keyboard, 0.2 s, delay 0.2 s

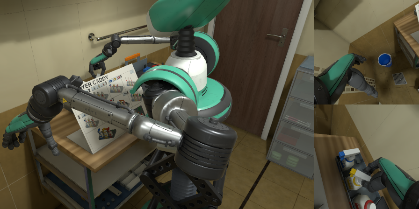R -297 620 1299, 2 100 0, -100 2 1, 14, tips 14 31 124, 24 59 125, 6 61 125, -10 40 60, -21 40 54. L -298 462 531, 1 100 0, 94 -1 -35, 96, tips 15 12 123, 21 -106 124, 4 -106 125, -12 -107 122, -28 -104 102. Base. Camera 797, 2 52 86, 100 -4 0

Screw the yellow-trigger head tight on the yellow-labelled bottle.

R> a1 r1 e23 x14
